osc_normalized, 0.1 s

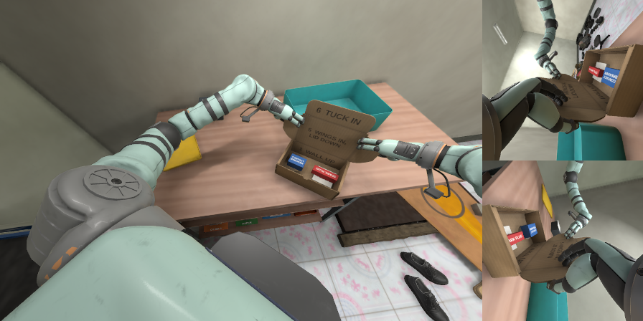R 565 -94 959, 51 36 -78, -19 93 31, 39, tips 12 12 104, 18 64 106, 4 63 105. L 566 146 960, 50 -37 -78, 21 93 -31, 39, tips 12 -11 105, 18 -61 105, 4 -63 105. Base. Head 33 50. Camera 118 42 1365, 45 35 -82, 54 -84 -7

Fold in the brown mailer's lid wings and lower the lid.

[-0.021, 0.007, -0.010, -0.051, 0.005, -0.118, 0.13, 0.000, 0.000, 0.000, 0.000, -0.011, 0.000, 0.001, -0.013, 0.001, -0.021, -0.012, -0.010, 0.044, 0.002, 0.130, 0.13, 0.000, 0.000, 0.000, 0.000, 0.010, 0.000, 0.001, 0.006, 0.000, 0.000, 0.000, 0.000, 0.000, 0.000]
